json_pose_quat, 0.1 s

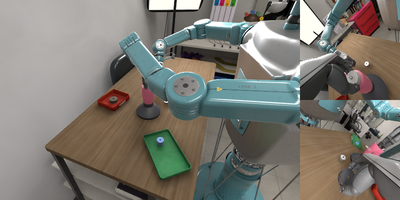R 473 -261 54, 0 0 -100, -3 100 0, 46, tips 15 15 124, 23 76 125, 6 76 125. L 512 -93 172, 0 0 -100, 32 95 0, 37, tips 15 -18 124, 21 -70 125, 4 -70 125. Base. Camera 425 541 541, 10 -80 -59, -99 -13 0
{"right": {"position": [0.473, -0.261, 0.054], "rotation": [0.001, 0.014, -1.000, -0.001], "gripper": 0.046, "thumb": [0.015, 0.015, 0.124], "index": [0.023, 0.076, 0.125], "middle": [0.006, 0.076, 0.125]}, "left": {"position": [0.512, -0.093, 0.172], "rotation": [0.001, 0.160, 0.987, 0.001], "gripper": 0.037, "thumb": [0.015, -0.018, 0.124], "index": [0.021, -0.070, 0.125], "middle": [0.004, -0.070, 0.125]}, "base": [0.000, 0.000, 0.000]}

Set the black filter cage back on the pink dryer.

{"right": {"gripper": 0.031, "thumb": [0.016, 0.028, 0.122], "index": [0.023, 0.068, 0.124], "middle": [0.006, 0.069, 0.124]}, "left": {"gripper": 0.042, "thumb": [0.015, -0.015, 0.125], "index": [0.021, -0.073, 0.125], "middle": [0.004, -0.073, 0.126]}}
